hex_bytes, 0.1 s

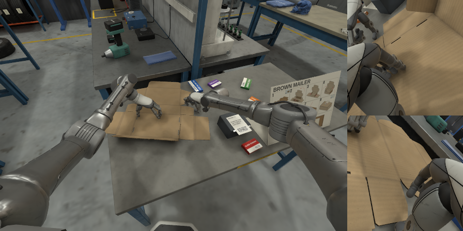R 108 689 653, -11 98 14, -73 -18 66, 29, tips 15 20 122, 16 82 124, 7 47 80, -11 44 72. L -148 682 583, 3 100 -4, -100 3 2, 104, tips 9 8 133, 25 -112 135, 5 -117 134, -11 -113 131. Base. Head 3 49. Camera 697, 0 76 65, 100 0 0

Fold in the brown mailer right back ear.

81F82980A800800800B8A800800800800800800800800800800800800800800800800800800000800800800800800800800800800800800800800800800800800
